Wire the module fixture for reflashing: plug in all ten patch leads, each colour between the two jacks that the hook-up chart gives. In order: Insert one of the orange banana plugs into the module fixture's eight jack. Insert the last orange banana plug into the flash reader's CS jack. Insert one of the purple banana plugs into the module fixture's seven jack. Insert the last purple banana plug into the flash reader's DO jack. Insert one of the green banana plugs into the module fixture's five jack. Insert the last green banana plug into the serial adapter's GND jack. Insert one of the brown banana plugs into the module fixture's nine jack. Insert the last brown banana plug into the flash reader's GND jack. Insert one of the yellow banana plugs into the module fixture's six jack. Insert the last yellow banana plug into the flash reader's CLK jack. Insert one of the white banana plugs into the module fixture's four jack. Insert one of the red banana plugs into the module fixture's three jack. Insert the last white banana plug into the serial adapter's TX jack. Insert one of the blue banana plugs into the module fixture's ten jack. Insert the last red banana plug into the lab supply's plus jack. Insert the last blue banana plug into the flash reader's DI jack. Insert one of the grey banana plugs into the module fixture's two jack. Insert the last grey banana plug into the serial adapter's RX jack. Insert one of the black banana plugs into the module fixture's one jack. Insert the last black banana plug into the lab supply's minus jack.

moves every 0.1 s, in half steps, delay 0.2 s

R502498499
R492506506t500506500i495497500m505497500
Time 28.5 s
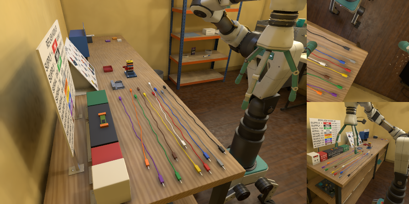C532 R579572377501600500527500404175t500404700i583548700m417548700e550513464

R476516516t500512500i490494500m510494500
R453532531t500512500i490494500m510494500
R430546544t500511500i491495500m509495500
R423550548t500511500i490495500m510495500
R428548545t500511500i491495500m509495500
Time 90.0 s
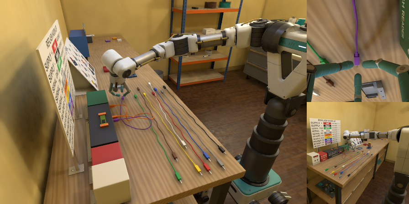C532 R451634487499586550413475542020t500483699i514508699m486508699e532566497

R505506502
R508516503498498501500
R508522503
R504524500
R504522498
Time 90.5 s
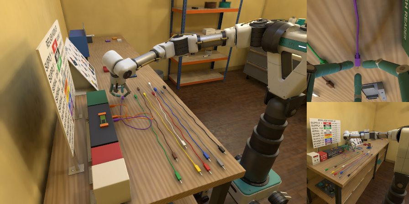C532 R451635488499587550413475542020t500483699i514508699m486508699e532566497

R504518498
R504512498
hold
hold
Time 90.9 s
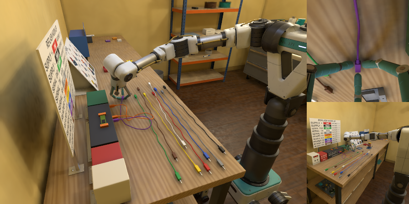C532 R452639488499587550413475542020t500483699i514508699m486508699e533568498

R504498498
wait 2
Rt500504500i496498500m504498500
hold
Rt500504500i496498500m504498500
Rt500499500i500499500m504498500
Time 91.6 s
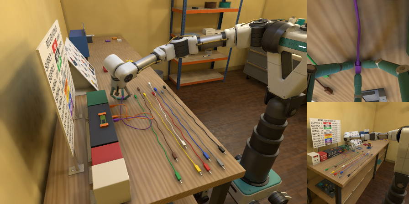C532 R452640488499587550413475542018t500485699i514508699m487508699e533569497

Rt500499500m504497500
Rm505497500
Ri499500500m505497500
Rt500503499i495498498m505497498
Rt500507497i490495496m510494495
hold
R506494499500494500500t500506498
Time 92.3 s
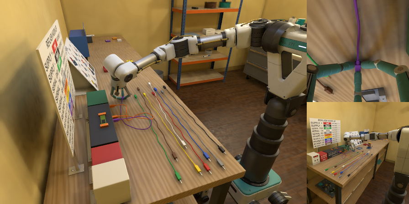C532 R452639488499587550413475542013t500486699i512507700m490506701e533568497

R513482498502486499500i492494497m506496498
R514472498504474498500m505497499
R516470497504464500500t500506498i491492496
R514472498505456502500t500507498i490491496
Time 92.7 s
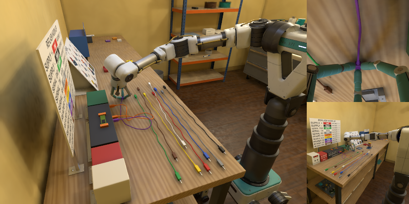C532 R452639488497587550412475539007t500488698i510507699m495503697e533568499

R514476498505454502500
R513478496505452502500i491490496
R513478494507452501500e515488555
R514480491507452501500e517486554
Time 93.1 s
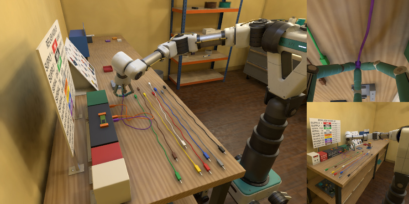C532 R453635487486585551405473518005t500488698i509507699m496502697e535567509

R511480490505452502500i492489495m502500499
R510480489505452502500
R509482491504452503500
R508482489504452505500t500508497i492489495m501501500
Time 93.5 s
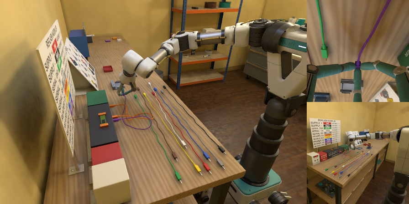C532 R453632486471583548404472491005t500488698i509506699m496502697e538565518

R508482489504452505500
R507484488504452505500
R505486487504452505500i491488495m500501501
R503488488504452505500
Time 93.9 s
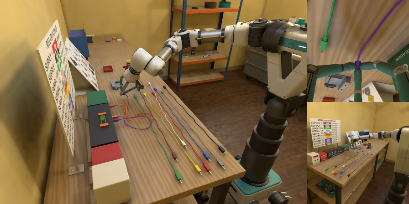C532 R453629484458581540411471466005t500488698i509506699m497502697e541564527

R500488487503452505500e528486549
R500488487503452505500
R500490487501450506500t501509497m500499500
R498494487501450506500
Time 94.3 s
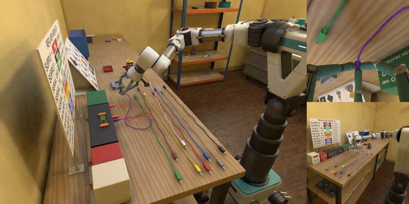C532 R453627482446579529424470443006t500488698i509506699m496503698e545563534

R497494488501450506500
R495496489501452506500
R494498487501452506500
R493500490499452507500
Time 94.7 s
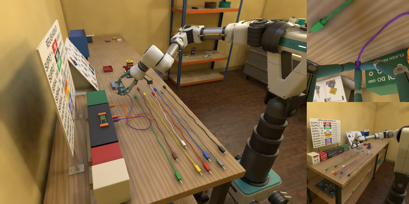C532 R451626479438577514443468424006t500488698i509506699m496503698e550561542

R491502491499450507500
R488504494499450507500
R488506494499450507500
R483510493499456507500t501509497i490489495m499499500
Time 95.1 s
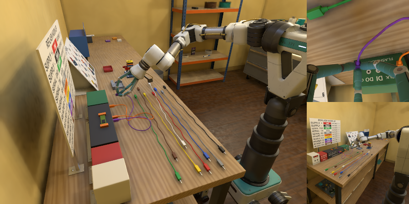C532 R449627476434575497467467412006t500488698i509506699m496503698e556560548

R480516490498466505500
R479516488497476504500
hold
hold
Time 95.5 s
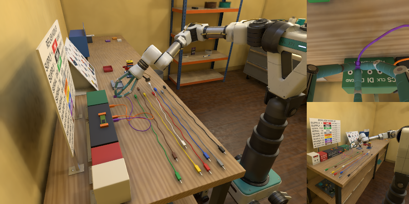C532 R447628474434573480491466407006t500488698i509506699m495503698e559560552

R501498497501498502500
hold
hold
hold
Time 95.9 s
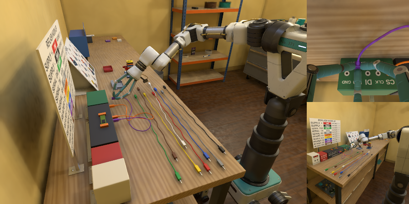C532 R445630473435572475496465406006t500488698i509506699m495503698e559560551

R497494499502498495500
R494492496504494489500e482482484
R491490495506494488500
R490492494505494491500
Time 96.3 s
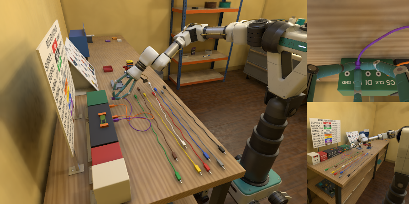C532 R444630473436573476497466406006t500488698i509506699m495503698e558560551

R493494494
R491496495
R493498494501500497500
R493496494
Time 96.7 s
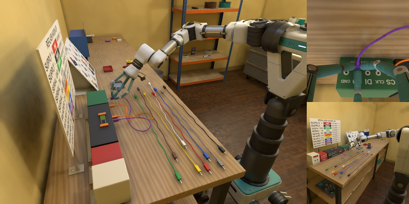C532 R443630472440576475498468405006t500488698i509506699m495503698e556558549

hold
hold
hold
hold
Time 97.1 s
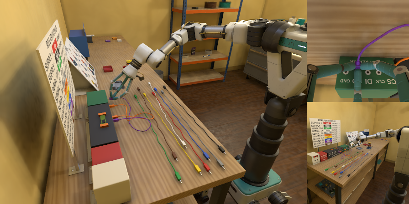C532 R441630472441577476498468405006t500488698i509506699m495503698e554558547

hold
hold
R499498498
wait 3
R502498499496500511500t501512496i486486493m505497499
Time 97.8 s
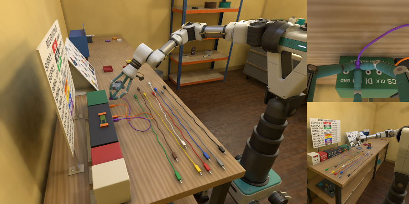C532 R441630472441577476497468405006t500488698i509506699m495503698e554558547

R504500500492500520500t501518493i480481488m513493494
R502502499491500524500t501519493i479480488m513493494
R498502496492500520500t501519493
R492502493t501519493m509495497
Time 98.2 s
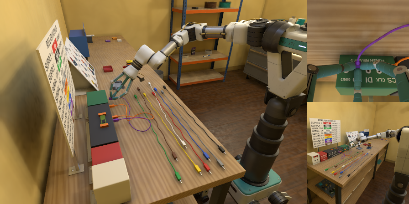C532 R441629472436573474499466406004t500489698i509505699m497501697e555559548

R489500492496500506500t501518493i480481488m508496497
R489498492
Rt501518493i479480488m507496498
R496498495
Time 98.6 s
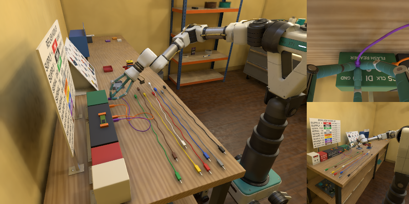C532 R439630471432568472501463407003t500489698i510505699m499500696e557561550

Rt501518493m506497498
hold
Rt501518493m505498499
R501500497500500504500t501509497i489490495m502499500
R506502499497502508500t500501500i500500501m500500501
R513502500495506513500t500499500i501500500m499501500
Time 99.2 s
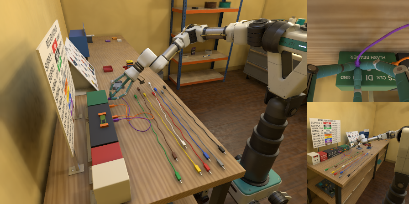C532 R439629471432567472501463407003t500488698i510505699m499500696e557562550

R521502503493508517500t500499500i501500500
R528504502493508519500i500499499
R526504503494506516500
R521502501494504512500
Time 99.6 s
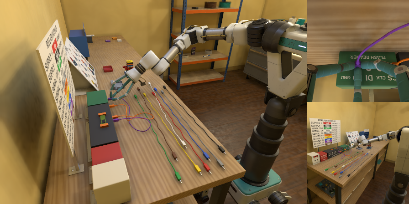C532 R440630471427563473501461408006t500486698i512506699m498501697e559564551

Rt500501500
Rt500502500
R504496498501500502500t500502500
hold
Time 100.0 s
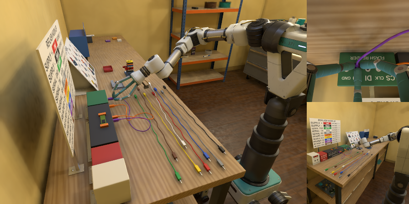C532 R443630472422557473501459409006t500487698i511505699m497501697e563567553

Rt500499500i500501500m495503501
Rt500500501i499501501m497502503
Rt500502501i497499501m499501503
hold
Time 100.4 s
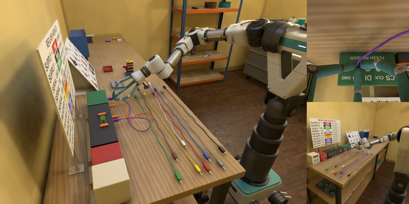C532 R443630472422556473502459409006t500488698i511505699m496502697e563567554

Rt500504500i495498500m504498500
Rt500505500i495497500
Rt500499500i495497500m501499500
Rt500501500i498498499m503498499
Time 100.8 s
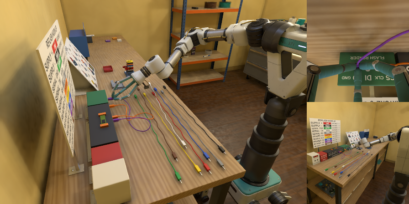C532 R443630472422556473502459409003t500490699i508505700m495503700e563567554

R502498499t500507497i492496496m509495496
Rt500509497i492495495m510494495
R499498498i491495496
R496496497t500507498m510494496
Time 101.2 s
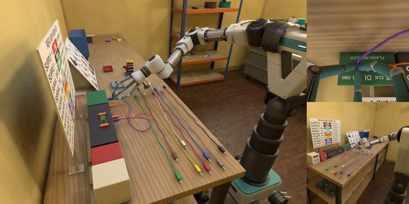C532 R443630472422556473502459409000t500491700i505503699m497502700e563567554

R493494494
R490492494m510495496
R485490492i491496497
R482490491m509495496
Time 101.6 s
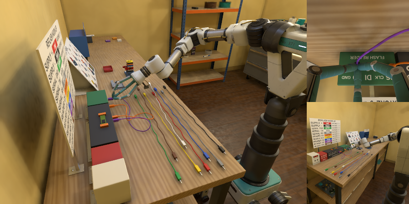C532 R443630472422556473502459409000t500493699i506502699m497501699e562567553

R481492489
R480492490t500507498
R481494489
R484492490
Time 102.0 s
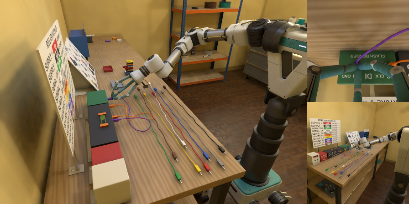C532 R442629471422557473501459409000t500492699i507502699m498501699e561567552

hold
hold
R492494493
R500494496t500504499i494499498m504499498
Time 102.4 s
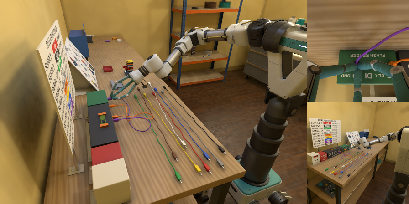C532 R441629471422557474501459409000t500491699i507501699m498501699e561567552

R504496498t500497500i501504500m495504500
R508492498t500493500i506507500m489507500
R514476502500506500500t500492501i507507501m489506501
R522458505501512497500t500493501e505478511
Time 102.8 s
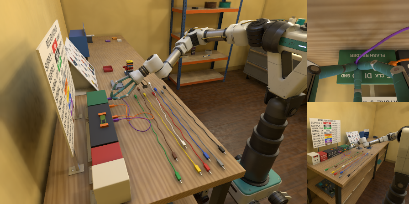C532 R441629471422557473501459409003t500490699i508503699m495503699e561567552

R527446505502526495500t500498500i502501500m498501500e494476501
R529448506502536490500
R529454506503544488500t500501500
R529460506502548486500
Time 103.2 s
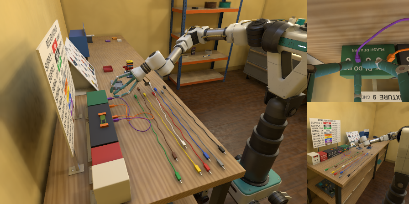C532 R444623472421558480493459409020t500483700i514508700m486508700e561565553

R531464510502550486500
R532468511500550487500
R533472513500550487500
R533476518498552486500
